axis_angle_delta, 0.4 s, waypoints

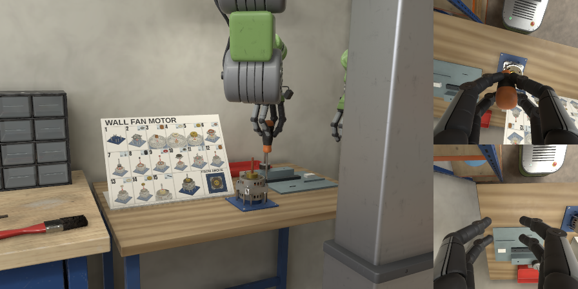R 457 -404 206, 0 0 -100, 0 100 0, 48, tips 19 -32 146, 18 32 147, -18 32 147, -18 -32 147. L 495 -105 237, 0 0 -100, -19 98 0, 8, tips 19 13 146, 18 -11 146, -18 -11 146, -18 12 146. Base. Camera -519 538 423, 89 -41 -19, -42 -91 1

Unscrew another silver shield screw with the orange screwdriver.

right position: 0.0 0.0 -0.1; rotation: 0.45 0.86 0.24 0.1; gripper: 4.8; index: 0.0 0.0 0.1; middle: 0.0 -0.1 0.0; ring: 0.0 0.0 0.0
left position: 0.0 0.1 -0.3; rotation: 0.00 0.00 1.00 52.0; gripper: 0.0; thumb: -0.1 -1.0 -0.4; index: 0.2 1.8 -0.8; middle: 0.2 1.6 -0.7; ring: 0.2 -2.1 -0.9
